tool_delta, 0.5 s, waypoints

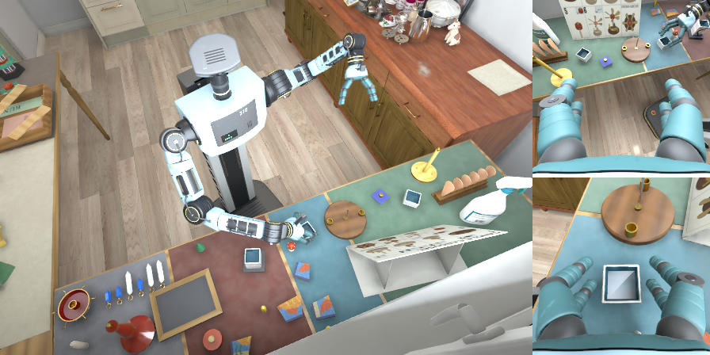R 88 1176 513, 61 70 37, 52 0 -86, 74, tips 19 -45 131, 19 45 131, -19 45 131, -19 -45 131. L 308 905 944, 6 69 -72, -100 -1 -9, 112, tips 19 66 131, 19 -66 131, -19 -66 131, -19 66 131. Base. Camera 1233, -6 84 54, 100 7 0

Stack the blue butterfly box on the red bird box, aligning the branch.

R491500513500500500501t500500500i500500500m500500500r500500500 L500500500 B500500500
